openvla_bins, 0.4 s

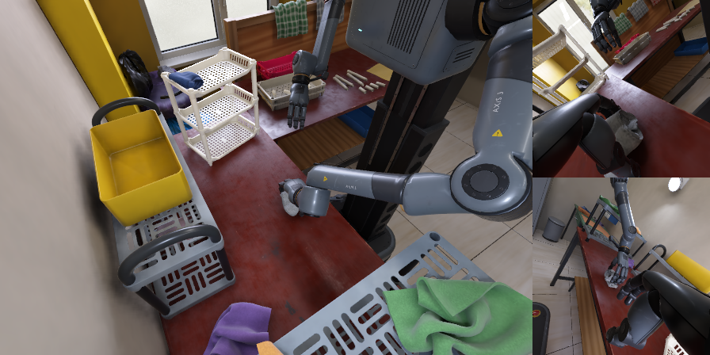R 129 -211 994, -2 83 56, -22 55 -81, 52, tips 17 13 124, 27 81 125, 6 81 125, -16 81 121. L 102 78 886, -2 54 84, 33 80 -50, 80, tips 17 3 123, 28 -93 125, 6 -93 125, -17 -92 121. Base. Camera 743, -3 -66 -75

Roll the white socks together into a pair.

128 128 128 128 128 128 138 128 128 128 128 128 128 128 128 128 128 128 128 129 131 125 124 129 127 208 128 125 129 128 128 128 128 128 128 128 128 128 128 128 128
